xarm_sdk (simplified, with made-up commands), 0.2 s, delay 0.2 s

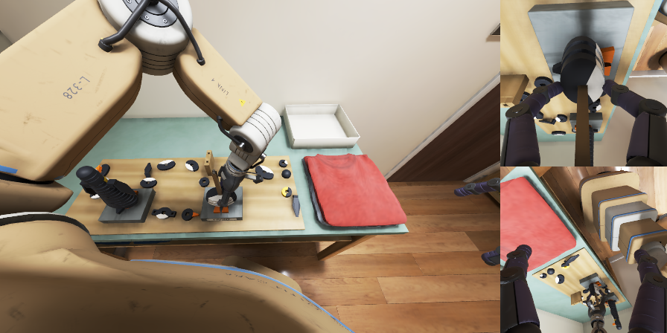R 333 -320 1064, -10 26 -96, -97 17 15, 126, tips 0 -74 146, 0 74 147. L 307 204 878, -13 37 -92, -93 -37 -1, 48, tips 0 31 145, 0 -33 146. Base. Head 20 52. Camera 92 24 1359, 58 21 -79, 34 -94 0
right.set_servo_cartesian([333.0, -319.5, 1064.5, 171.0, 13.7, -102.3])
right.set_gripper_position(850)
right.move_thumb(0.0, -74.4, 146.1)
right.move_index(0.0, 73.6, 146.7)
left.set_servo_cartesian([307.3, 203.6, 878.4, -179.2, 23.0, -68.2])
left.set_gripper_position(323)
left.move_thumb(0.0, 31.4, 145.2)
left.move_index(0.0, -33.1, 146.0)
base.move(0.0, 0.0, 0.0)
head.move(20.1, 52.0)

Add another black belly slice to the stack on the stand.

right.set_servo_cartesian([333.1, -319.4, 1064.4, 170.9, 13.7, -102.4])
left.set_servo_cartesian([306.9, 203.6, 878.6, -179.2, 22.9, -68.2])
left.set_gripper_position(414)
left.move_thumb(0.0, 40.8, 145.6)
left.move_index(0.0, -41.8, 146.4)
base.move(0.1, -0.1, 0.0)
head.move(19.9, 52.0)
